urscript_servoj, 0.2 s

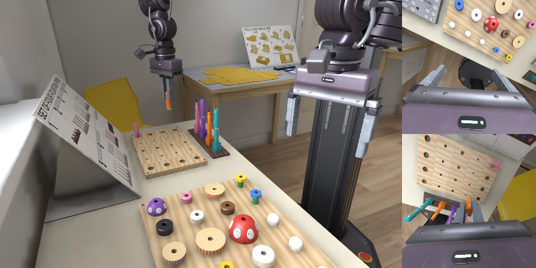R joints 41 77 -75 101 -59 -16 106, 355 -397 886, 1 0 -100, 4 -100 0, 14. L joints -4 -6 -4 106 -26 -104 29, 419 143 928, 0 0 -100, 0 -100 0, 110. Torso joints 876. Camera 856 304 1133, -61 -67 -42, -73 69 -3
servoj([0.7152, 1.3412, -1.3034, 1.7704, -1.0251, -0.2850, 1.8512]) # right
rq_move(222) # right
servoj([-0.0633, -0.1035, -0.0663, 1.8457, -0.4621, -1.8134, 0.5106]) # left
rq_move(0) # left
set_torso([0.876])

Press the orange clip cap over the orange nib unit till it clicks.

servoj([0.7213, 1.3755, -1.2788, 1.9628, -1.1023, -0.3411, 2.0086]) # right
rq_move(254) # right
servoj([-0.0632, -0.1031, -0.0672, 1.8457, -0.4620, -1.8133, 0.5112]) # left
